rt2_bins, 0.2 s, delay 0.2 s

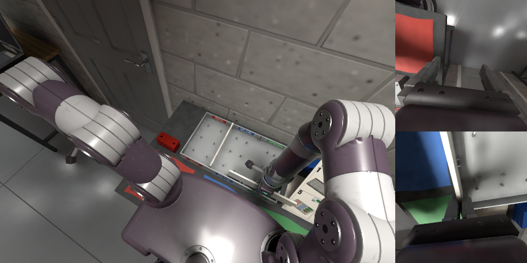R 274 -115 125, 1 -2 -100, 100 0 1, 12. L 72 547 163, 0 0 -100, 0 100 0, 94. Base. Camera -1 34 876, 45 24 -86, 48 -88 0

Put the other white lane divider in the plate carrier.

0 139 138 127 128 127 157 255 128 128 128 128 128 128 0 128 128 128
